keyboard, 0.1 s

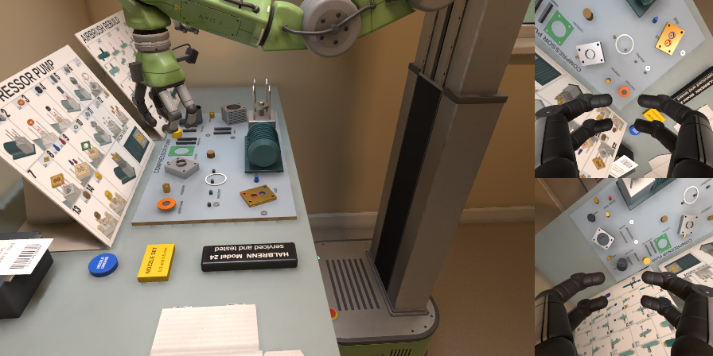R -190 192 1009, 0 100 0, -45 0 -89, 45, tips 18 -31 131, 18 30 131, -18 30 131, -18 -30 131. L -194 295 628, 1 100 0, 75 -1 -66, 30, tips 18 24 129, 18 -22 129, -18 -22 129, -18 22 129. Base. Camera 1278, 0 55 84, 100 0 0

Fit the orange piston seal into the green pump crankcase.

L> a5 f22 s7 q3 z7
